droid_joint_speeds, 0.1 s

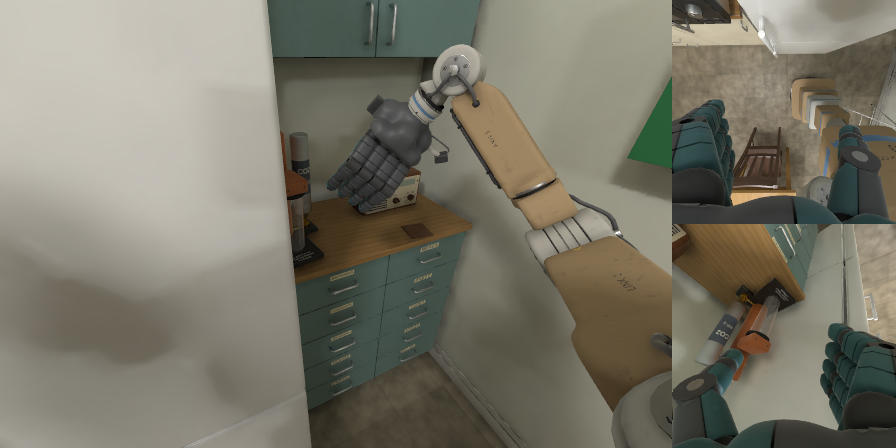R joints 48 59 95 -100 96 60, 619 -339 352, 52 40 -76, -78 57 -24, 121, tips 0 -75 180, 43 72 184, 14 72 184, -14 72 184, -43 72 184. L joints 26 146 115 -29 92 -69, 280 338 459, 0 0 -100, 0 -100 0, 156, tips 0 97 180, 43 -93 183, 14 -93 183, -14 -93 183, -43 -93 183. Torso joints 565. Camera 101 -40 577, 77 -37 -52, -43 -90 0

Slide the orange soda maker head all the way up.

[0.13, -0.44, -0.27, -0.49, -0.07, 0.49, 0.22, 0.000, 0.000, 0.000, 0.000, 0.000, 0.000, 0.000, 0.000, 0.000, 0.000, 0.000, 0.000, 0.000, 0.000, 0.000, 0.00, 0.00, 0.00, 0.00, 0.00, 0.00, 0.00, 0.000, 0.000, 0.000, 0.000, 0.000, 0.000, 0.000, 0.000, 0.000, 0.000, 0.000, 0.000, 0.000, 0.000, 0.000, 0.000]
